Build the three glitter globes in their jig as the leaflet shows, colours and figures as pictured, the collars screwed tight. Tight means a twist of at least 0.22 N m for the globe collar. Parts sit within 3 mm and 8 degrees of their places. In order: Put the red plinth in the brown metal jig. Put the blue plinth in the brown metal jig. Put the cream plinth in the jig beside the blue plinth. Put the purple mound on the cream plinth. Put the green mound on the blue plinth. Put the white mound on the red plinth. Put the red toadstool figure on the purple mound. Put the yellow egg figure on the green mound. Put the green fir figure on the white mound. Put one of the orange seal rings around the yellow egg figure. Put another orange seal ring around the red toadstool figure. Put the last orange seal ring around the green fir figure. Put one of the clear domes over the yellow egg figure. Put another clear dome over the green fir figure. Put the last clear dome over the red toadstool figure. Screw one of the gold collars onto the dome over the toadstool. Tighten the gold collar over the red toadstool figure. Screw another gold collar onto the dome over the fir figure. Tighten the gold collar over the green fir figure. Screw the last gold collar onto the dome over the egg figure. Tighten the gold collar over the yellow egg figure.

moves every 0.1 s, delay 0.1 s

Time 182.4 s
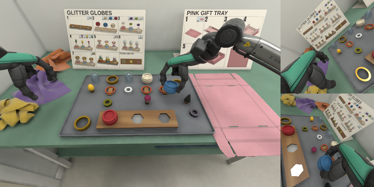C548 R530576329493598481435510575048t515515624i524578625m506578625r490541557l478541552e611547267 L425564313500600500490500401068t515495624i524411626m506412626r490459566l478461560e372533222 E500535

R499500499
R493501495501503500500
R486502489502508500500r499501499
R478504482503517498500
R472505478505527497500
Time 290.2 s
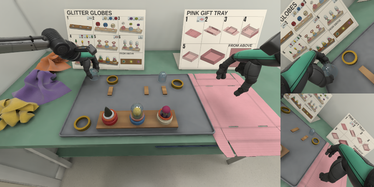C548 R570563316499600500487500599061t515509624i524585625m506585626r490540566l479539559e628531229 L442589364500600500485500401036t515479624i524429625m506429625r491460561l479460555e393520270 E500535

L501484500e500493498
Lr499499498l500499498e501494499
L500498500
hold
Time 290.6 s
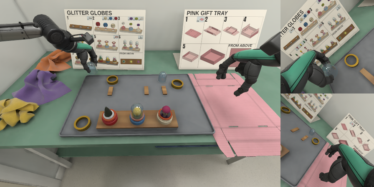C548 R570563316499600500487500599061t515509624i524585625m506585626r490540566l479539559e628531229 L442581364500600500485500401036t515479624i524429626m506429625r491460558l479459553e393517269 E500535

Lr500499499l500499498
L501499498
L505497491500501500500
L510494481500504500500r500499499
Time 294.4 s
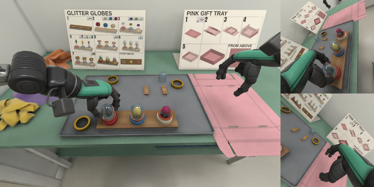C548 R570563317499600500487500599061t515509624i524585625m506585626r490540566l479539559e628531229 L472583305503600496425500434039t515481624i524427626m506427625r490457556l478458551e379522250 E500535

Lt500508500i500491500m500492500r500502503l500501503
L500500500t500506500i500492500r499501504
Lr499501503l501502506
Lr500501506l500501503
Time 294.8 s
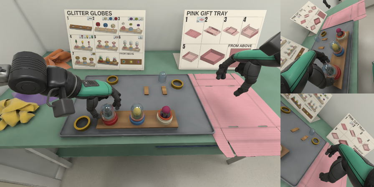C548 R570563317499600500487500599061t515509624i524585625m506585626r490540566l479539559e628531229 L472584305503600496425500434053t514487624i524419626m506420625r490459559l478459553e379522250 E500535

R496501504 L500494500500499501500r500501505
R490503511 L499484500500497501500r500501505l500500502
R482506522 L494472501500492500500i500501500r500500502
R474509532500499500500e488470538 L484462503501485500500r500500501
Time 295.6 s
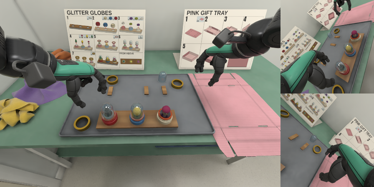C548 R556567333499600500485500599061t515509624i524585625m506585626r490540566l479539559e621517249 L461566307502600498447500415055t515489624i524418626m506419625r490460566l478460559e375522241 E500535

R460514546501498500500e460486550 L441490512500475502500l501501501
R461514547e458491546 L444496512500480502500
R464517544501498501500 L455503510500487502500
R466519540 L470509506500493501500
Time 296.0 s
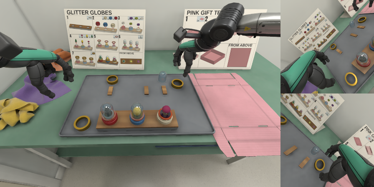C548 R540572352500600499483501599061t515509624i524585625m506585626r490540566l479539559e605511270 L438561312501600500479500402055t515489624i524418626m506419625r490460566l479461560e372530229 E500535

R474521530 L485511502
R484519519 L494506501
R493514509 L499502500500500501500
R499507503
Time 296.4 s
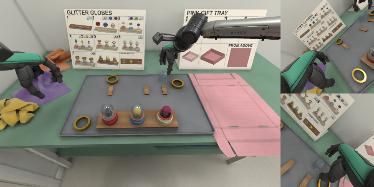C548 R529580365499600499482501598061t515509624i524585625m506585626r490540566l479539559e593514281 L430564313500600500485500401055t515489624i524418626m506419625r490460566l479461560e372533225 E500535

hold
hold
hold
R499508500
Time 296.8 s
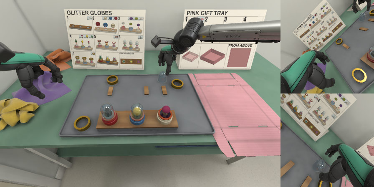C548 R529582366499600500482500598061t515509624i524585625m506585626r490540566l479539559e592515282 L430565313500600500485499401055t515489624i524418626m506419625r490460566l479461560e372533225 E500535

R499516500
R499523500500500499500
R500522500
R499520500
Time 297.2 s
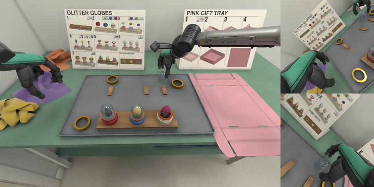C548 R529588366499600500482500598061t515509624i524585625m506585626r490540566l479539559e591517283 L430565313500600499485499401055t515489624i524418626m506419625r490460566l479461560e372533225 E500535

R500514500
R500508499
hold
hold
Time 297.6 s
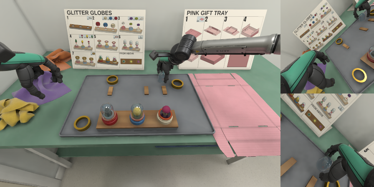C548 R529594366500600500482500598061t515509624i524585625m506585626r490540566l479539559e590520284 L430565313500600499485499401055t515489624i524418626m506419625r490460566l479461560e372533225 E500535

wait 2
Rt500503500i500497500m500497500
Rt500509500i500491500m500491500
Rt500512500i500488500m500488500
Rt500512500i500488500m500488500
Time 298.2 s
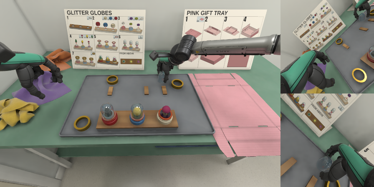C548 R529594366500600500482500598050t515514624i524579625m506579626r490540566l479539559e590520284 L430565313500600499485499401055t515489624i524418626m506419625r490460566l479461560e372533225 E500535

Rt500510500i499488500m500488500
Rt500502500i499499500m500494499
Rt501503499i499499499m500498498
R500500500t501510498i499498499m500498498r500501498l500501498
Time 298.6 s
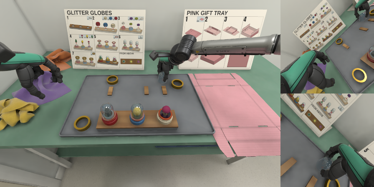C548 R529594366499600500482500598037t514518625i524572626m506570626r490540566l479539559e590520284 L430565313500600499485499401055t515489624i524418626m506419625r490460566l479461560e372533225 E500535

R500499500t501513497i500496499m500497498r500500497l501500497
R500491500t501509498l501501497
R500482500t501509499i500494500m500494499r500500497l501501498e501490497
R500472500i499494499r500500497l500500498e502486495
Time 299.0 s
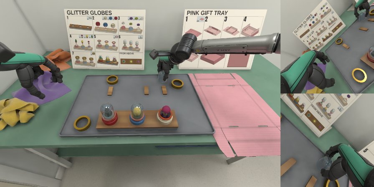C548 R529592366499600500482500598036t515520624i524572625m507572625r490540563l479540556e591519284 L430565313500600499485499401055t515489624i524418626m506419625r490460566l479461560e372533225 E500535

R499469500t500510499l500500498e501485495
R500471500r500500497l500500498e502488495
R500480500t501512498l500501498
R500489500r500501497l500501498
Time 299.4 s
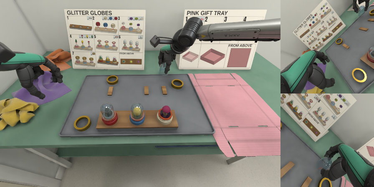C548 R529581366499600500482500598036t514520624i524571625m507570625r490540560l479540554e591514282 L430565313500600499485499401055t515489624i524418626m506419625r490460566l479461560e372533225 E500535

Rl500501498
R500499500
Rr499501499l500501499
hold
R500498494
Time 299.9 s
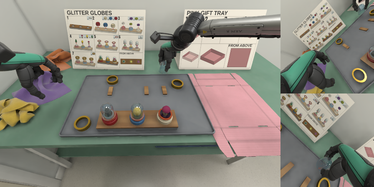C548 R529579366499600500482500598036t515520624i524571625m507571626r490541557l478542551e591513282 L430565313500600499485499401055t515489624i524418626m506419625r490460566l479461560e372533225 E500535

R499496483500501500500r500501499
R497491467500505500500
R496487452500509500500
R495484442500511500500t501513497i500494499m499494498r500501499
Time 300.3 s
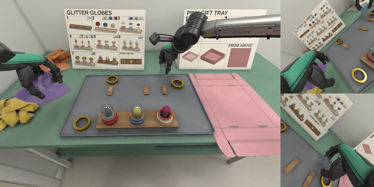C548 R528577357499600501486499599036t515520624i524571625m507571626r490542556l478542551e594511279 L430565313500600499485499401055t515489624i524418626m506419625r490460566l479461560e372533225 E500535

R494484437499512501500t501515497i500493499m499493498e514482480
R493483435498513501500
R494483434498514500500
R494486435499513500500
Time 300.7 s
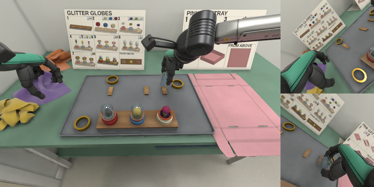C548 R525571332498600501503499600035t515520624i524571625m506571626r490543556l478542551e600505271 L430565313500600499485499401055t515489624i524418626m506419625r490460566l479461560e372533225 E500535

R494491438499510500500e500485489
R495498449498507500500
R497507465
R498510481
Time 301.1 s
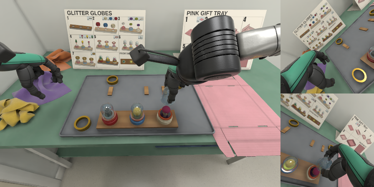C548 R523568309498600501516500599035t515520624i524571625m506570626r490543556l478542551e602499267 L430565313500600499485499401055t515489624i524418626m506419625r490460566l479461560e372533225 E500535

hold
R500502498
hold
hold
R499507499501500500500
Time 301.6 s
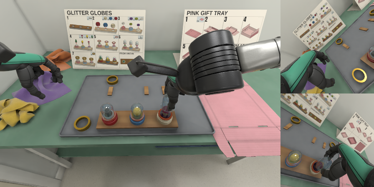C548 R523571306498600500516501599035t515520624i524571625m506570626r490543556l478542551e601499267 L430565313500600499485499401055t515489624i524418626m506419625r490460566l479461560e372533225 E500535

R499516499
R499521499501500500500
R500519500
R500514499
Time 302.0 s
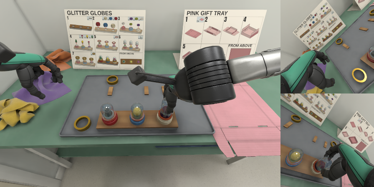C548 R523576306498600501516500599035t515520624i524571625m506570626r490543556l478542551e600501269 L430565313500600499485499401055t515489624i524418626m506419625r490460566l479461560e372533225 E500535

R500510499
R500508499
R500506500
R500504500
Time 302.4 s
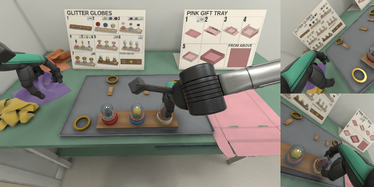C548 R523581306498600501516499599035t515520624i525571625m506570626r490543556l478542551e599503271 L430565313500600500485499401055t515489624i524418626m506419625r490460566l479461560e372533225 E500535

hold
hold
Rt500511498i499494499m500495499
Rt500504500i500498500m500498500
Rt500499500i500501500m500501500
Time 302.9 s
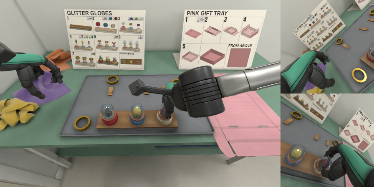C548 R523582306498600501516499599036t514520624i524571625m506571626r490543556l478542551e599503272 L430565313500600500485499401055t515489624i524418626m506419625r490460566l479461560e372533225 E500535

Rt500499500i500501500m500501500
Rt500498500i500502500m500502500
Rt500498500i500503500m500503500
Rt500494500i500506500m500507500r500499501l500499501
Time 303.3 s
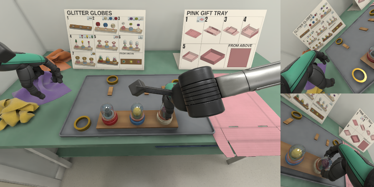C548 R523582306498600501516499599040t514518624i525573626m506572626r490543556l478542551e599503272 L430565313500600499485499401055t515489624i524418626m506419625r490460566l479461560e372533225 E500535

Rt501490500i500511500m500512500r500499502l500500503
Rt501486500i499514500m500515500r500498506l500499504
Rt501488500i499513500m500513500r500499504l501497504
Rt500493500l501498505
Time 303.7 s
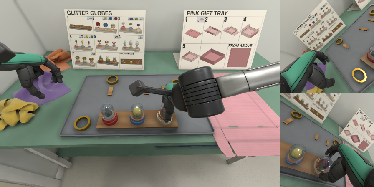C548 R523582306498600501516499599065t515506624i524587626m506587626r490541560l478541554e599503272 L430565313500600500485499401055t515489624i524418626m506419625r490460566l479461560e372533225 E500535

Rr500498503
R500498500r500498503
R500488500r500499503l500500502
R501476502500498500500e506490488
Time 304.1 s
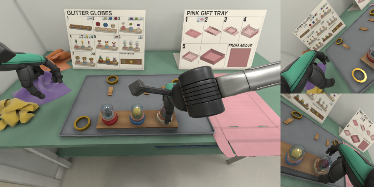C548 R523581306498600501516500599075t515502624i524592626m506592626r490539563l479539558e599503272 L430565313500600499485499401055t515489624i524418626m506419625r490460566l479461560e372533225 E500535

R506466512500495500500r500501501
R512464524500492500500r500501501
R519481540500490500500r500501501
R524502552500489500500
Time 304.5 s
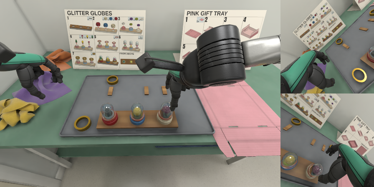C548 R526569312498600501508499600075t515502624i524592626m506592626r490540565l478539560e604501265 L430565313500600500485500401055t515489624i524418626m506419625r490460566l479461560e372533225 E500535

R527519557500489499500r500500501e511520500
R528525557500489499500e505517504
R527528555501490500500e502516507
R527529554501490500500
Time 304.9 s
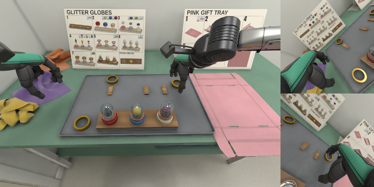C548 R536575335499600499492501600075t515502624i524592626m506592626r490540566l478539560e609508264 L430564313500600499485499401055t515489624i524418626m506419625r490460566l479461560e372533225 E500535

R524531549501492500500
R521532543501494500500 L500500500
R514529530501497500500
R508524517e497518509
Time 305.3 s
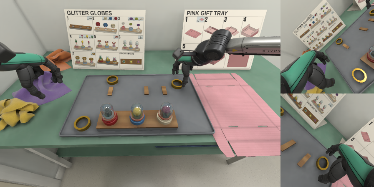C548 R545587354499600500482500598075t515502624i524592626m506592626r490540566l478539560e607515270 L430565313500600500485499401055t515489624i524418626m506419625r490460566l479461560e372533225 E500535

R503514506e501516504
Re502507500
hold
R499500500
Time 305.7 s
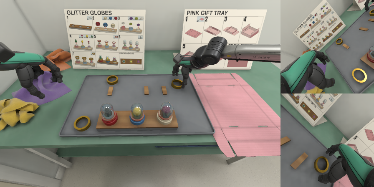C548 R547592357499600500482500598075t515502624i524592626m506592626r490540566l478539560e606520272 L430565313500600500485500401055t515489624i524418626m506419625r490460566l479461560e372533225 E500535

hold
R499504500
R499510500500499500500
R499514499
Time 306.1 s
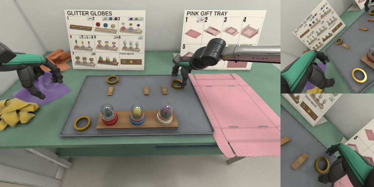C548 R547594357499600500482500598075t515502624i524592626m506592626r490540566l478539560e606520272 L430565313500600499485499401055t515489624i524418626m506419625r490460566l479461560e372533225 E500535

R499514499
R499511499
hold
hold
